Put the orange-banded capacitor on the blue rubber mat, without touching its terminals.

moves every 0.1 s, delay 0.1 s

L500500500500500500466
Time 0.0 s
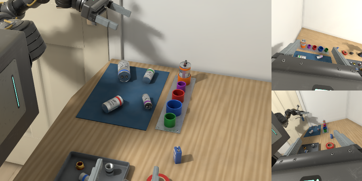C535 R495650403514507599599504486110e435675309 L488639555590529467468493406110e375654586

L500498501501499502500
L501496503501498505500
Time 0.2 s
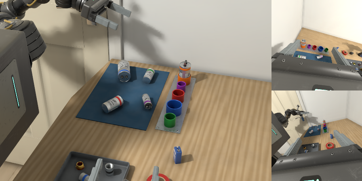C535 R495650403514507599599504486110e435675309 L488639555590529467468493406110e375654586

L502494505503496509500
L504491507504494513500
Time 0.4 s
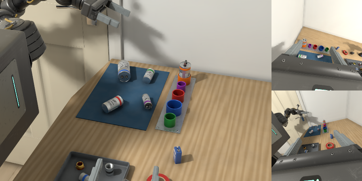C535 R495650403514507599599504486110e435675309 L488638556589534469470492405086e375650587

L505490508505493516500
L507490508504492517500
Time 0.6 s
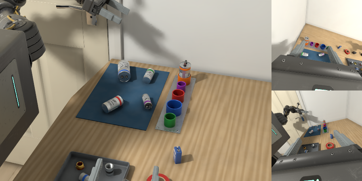C535 R495650403514507599599504486110e435675309 L489636557586543474475492403076e377641590

L509492507504492517500
L510494507504491517500
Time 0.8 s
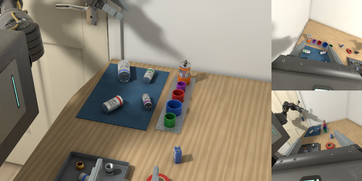C535 R495650403514507599599504486110e435675309 L490634559583552479479492402076e382629592

L512496506504491516500
L513498505503491516500e531443495
